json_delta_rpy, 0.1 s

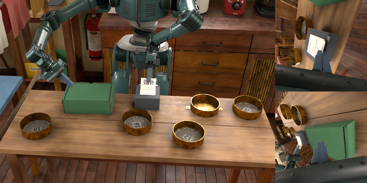R 543 -247 155, -10 67 -74, 12 -73 -68, 0. L 359 97 100, 71 1 -70, -70 -9 -71, 0. Base. Camera 1723 286 1010, -80 -14 -58, -18 98 1

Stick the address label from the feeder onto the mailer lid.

{"left": {"position": {"x": 1.1, "y": 0.1, "z": 6.1}}}
